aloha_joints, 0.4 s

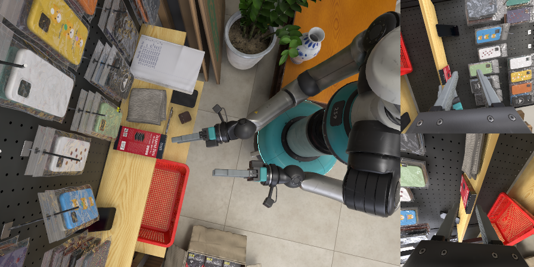R joints 13 -4 -47 87 -42 -37 -39, 493 139 37, 90 34 -26, -25 -9 -96, 42. L joints -41 3 -2 139 110 14 156, 345 217 146, 98 17 6, -5 -9 100, 45. Torso joints 18. Camera 391 213 1002, 3 -12 -99, -98 -22 -1
[-0.711, 0.060, -0.033, 2.428, 1.914, 0.250, 2.722, 0.56, 0.232, -0.075, -0.827, 1.517, -0.729, -0.642, -0.689, 0.53, 0.018]

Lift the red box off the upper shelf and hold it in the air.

[-0.712, 0.058, -0.031, 2.427, 1.912, 0.246, 2.724, 0.56, 0.272, -0.054, -0.889, 1.408, -0.950, -0.581, -0.406, 0.49, 0.018]
